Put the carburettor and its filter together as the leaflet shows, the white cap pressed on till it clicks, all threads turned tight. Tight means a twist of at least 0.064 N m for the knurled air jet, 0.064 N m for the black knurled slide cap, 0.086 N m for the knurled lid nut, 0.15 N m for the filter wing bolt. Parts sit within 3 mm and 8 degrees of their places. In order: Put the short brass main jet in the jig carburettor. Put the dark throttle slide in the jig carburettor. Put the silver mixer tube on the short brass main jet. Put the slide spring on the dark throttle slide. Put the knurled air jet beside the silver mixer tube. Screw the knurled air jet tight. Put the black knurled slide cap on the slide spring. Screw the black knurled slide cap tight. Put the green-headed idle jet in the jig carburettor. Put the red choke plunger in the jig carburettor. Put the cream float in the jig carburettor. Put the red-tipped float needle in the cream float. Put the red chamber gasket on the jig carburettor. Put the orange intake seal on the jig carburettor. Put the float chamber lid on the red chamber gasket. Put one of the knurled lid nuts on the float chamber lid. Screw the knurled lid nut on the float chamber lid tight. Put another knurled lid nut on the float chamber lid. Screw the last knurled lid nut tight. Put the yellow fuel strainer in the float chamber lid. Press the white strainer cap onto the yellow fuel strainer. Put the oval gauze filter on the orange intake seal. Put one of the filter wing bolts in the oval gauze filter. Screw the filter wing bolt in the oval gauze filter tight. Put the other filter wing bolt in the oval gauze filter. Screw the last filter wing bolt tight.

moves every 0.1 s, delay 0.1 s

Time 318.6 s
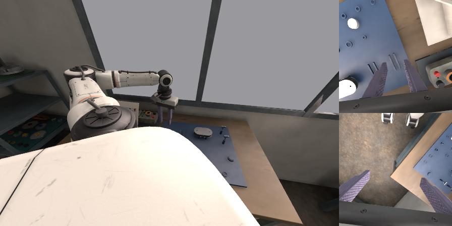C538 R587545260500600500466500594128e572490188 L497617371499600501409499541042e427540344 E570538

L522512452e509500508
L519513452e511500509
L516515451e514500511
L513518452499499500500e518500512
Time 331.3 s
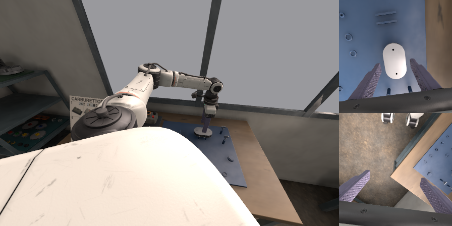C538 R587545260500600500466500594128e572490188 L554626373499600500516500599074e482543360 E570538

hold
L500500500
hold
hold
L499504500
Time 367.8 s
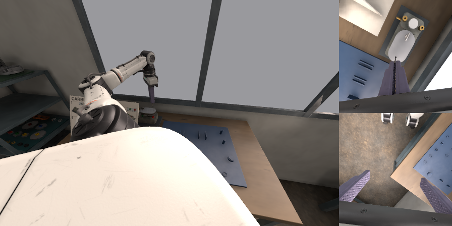C538 R587545260500600500466500594128e572490188 L473603408500600500456500590003e433550347 E570538

hold
hold
L500503500
L500506500
L500506500
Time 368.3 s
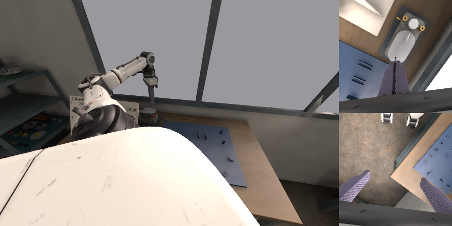C538 R587545260500600500466500594128e572490188 L473604408500600500456500590003e432550347 E570538

L500505500
L500505500
L500504500
hold
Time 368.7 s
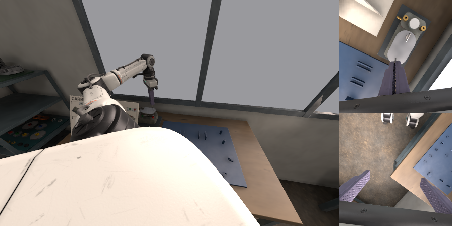C538 R587545260500600500466500594128e572490188 L473607408500600500456500590003e432550347 E570538

hold
hold
L500505500
L500511500
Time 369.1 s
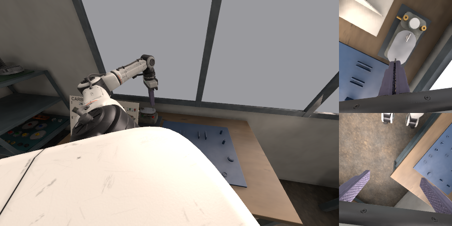C538 R587545260500600500466500594128e572490188 L473607409500600500456500590003e432550347 E570538

L500516500
L500518500e499506498
L500516500
L500513500
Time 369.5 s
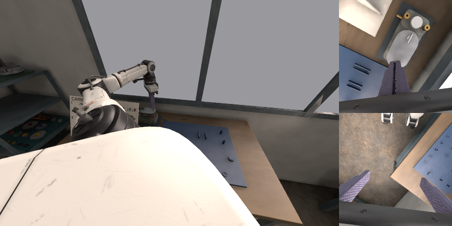C538 R587545260500600500466500594128e572490188 L473615408500600500456500590003e432551346 E570538

L500509500
L500505500
hold
hold
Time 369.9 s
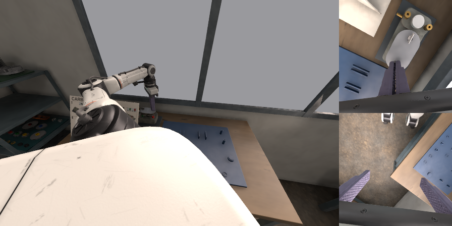C538 R587545260500600500466500594128e572490188 L473618409500600500456500590003e432552346 E570538

L500502500
hold
L500502500500504500500
L500502500500523500500
L500502500500544500500
L500501500500553500500e499500499
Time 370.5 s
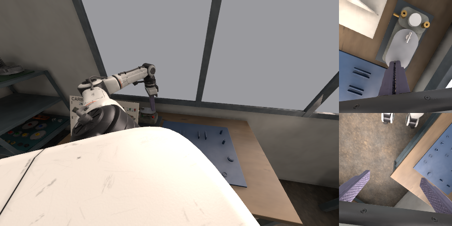C538 R587545260500600500466500594128e572490188 L473618409500600500470500595003e431552346 E570538

L500501500500554500500
L500501500500554500500
L500500500500551500535
L500500500500532500500e500501500
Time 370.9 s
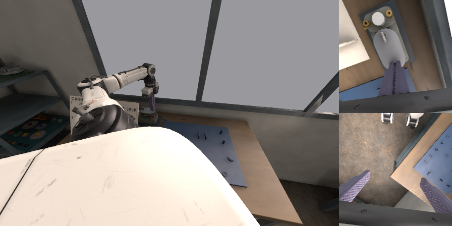C538 R587545260500600500466500594128e572490188 L473618409500600500549500587003e431550346 E570538

L500500500500511500500
hold
hold
hold
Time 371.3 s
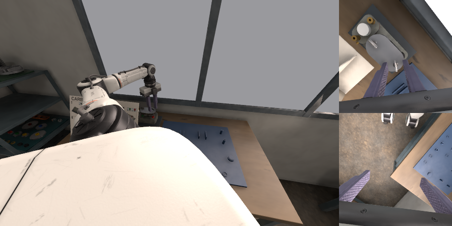C538 R587545260500600500466500594128e572490188 L473618409500600500571500570038e431551346 E570538

L501500498500499500500
L504500489500496500500
L505500480500494500500
L497500477500493500500
L488500479500492500500
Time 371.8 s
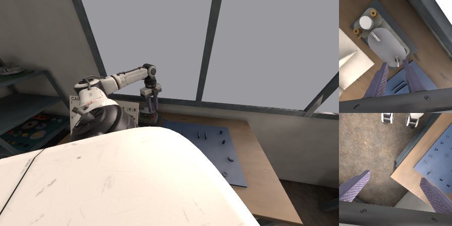C538 R587545260500600500466500594128e572490188 L474618404500600500568500573038e429551344 E570538

L483500491499492500500
L483500505499492500500
L484500511500492500500e501504500
L484501513500492500500
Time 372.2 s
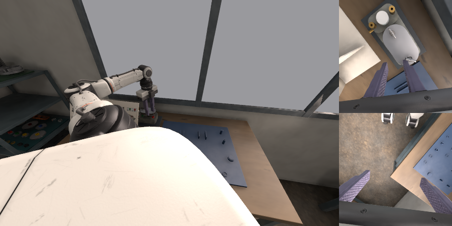C538 R587545260500600500466500594128e572490188 L469618400500600500559500581038e424553340 E570538

L496501517500492500500
L510500519500492500500
L519499510501492500500
L521500497501492500500
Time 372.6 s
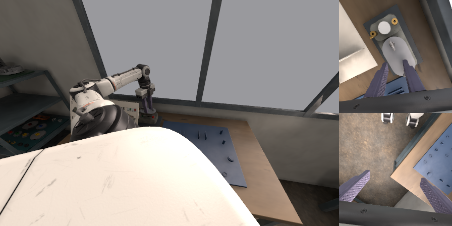C538 R587545260500600500466500594128e572490188 L467618407500600499548500588038e428553343 E570538

L522500491501493500500
L521500489500493500500
L509500483500492500500
L496500478500492500500
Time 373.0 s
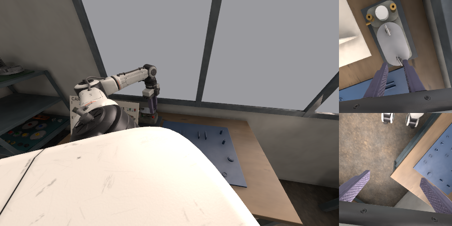C538 R587545260500600500466500594128e572490188 L476618404500600500537500593038e429552345 E570538

L486500486499492500500e488509488
L482500499499492500500e493505493
L481501505499492500500e495502495
L481501506500492500500
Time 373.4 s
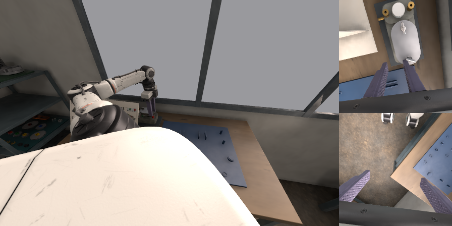C538 R587545260500600500466500594128e572490188 L472618399500600500526499597038e425554340 E570538

L491500514500493500500
L502500522500493500500
L513500516500492500500
L520500504500492500500
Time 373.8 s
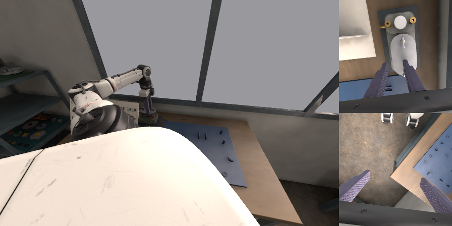C538 R587545260500600500466500594128e572490188 L468618405500600500514500599038e427553342 E570538

L524499499501492500500
L525499497501493500500
L516500487500493500500e500505499
L504501478500492500500e489509490
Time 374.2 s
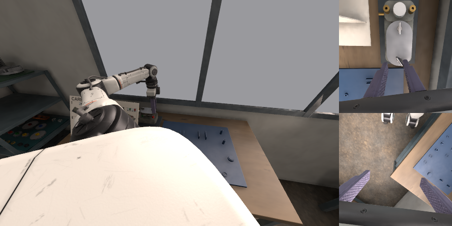C538 R587545260500600500466500594128e572490188 L477618405500600500502500600038e431551346 E570538

L492501482500492499500
L484500493499492500500
L480500497499492500500
L479500499500492500500
